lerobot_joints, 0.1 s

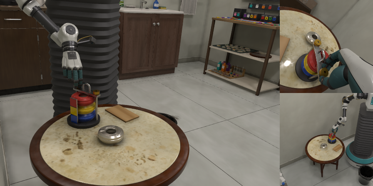R joints -49 35 99 -24 -42 103, 138 -474 656, 0 0 -100, 56 -83 0, 21, tips 15 28 125, 24 65 126, 7 64 126, -10 40 66, -22 39 60. Torso joints 346. Base. Camera 582 -1371 1030, -17 91 -38, 98 21 6
{"j1.pos": -49.1, "j2.pos": 35.2, "j3.pos": 99.3, "j4.pos": -24.3, "j5.pos": -42.3, "j6.pos": 103.4, "grip.pos": 22, "thumb_x.pos": 15.2, "thumb_y.pos": 28.4, "thumb_z.pos": 125.2, "index_x.pos": 23.8, "index_y.pos": 64.8, "index_z.pos": 126.0, "middle_x.pos": 6.7, "middle_y.pos": 64.4, "middle_z.pos": 126.5, "ring_x.pos": -9.5, "ring_y.pos": 40.5, "ring_z.pos": 65.9, "little_x.pos": -21.6, "little_y.pos": 38.9, "little_z.pos": 59.6, "t1.pos": 345.8, "forward.pos": 0.0, "left.pos": 0.0, "turn_left.pos": 0.0}

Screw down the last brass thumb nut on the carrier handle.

{"j1.pos": -45.8, "j2.pos": 32.1, "j3.pos": 100.7, "j4.pos": -21.1, "j5.pos": -51.8, "j6.pos": 105.6, "grip.pos": 5, "thumb_x.pos": 15.7, "thumb_y.pos": 38.8, "thumb_z.pos": 122.1, "index_x.pos": 22.8, "index_y.pos": 59.8, "index_z.pos": 124.5, "middle_x.pos": 5.7, "middle_y.pos": 59.4, "middle_z.pos": 123.9, "ring_x.pos": -9.5, "ring_y.pos": 40.5, "ring_z.pos": 64.0, "little_x.pos": -20.6, "little_y.pos": 38.9, "little_z.pos": 57.6, "t1.pos": 345.8, "forward.pos": 0.0, "left.pos": -0.1, "turn_left.pos": 0.0}
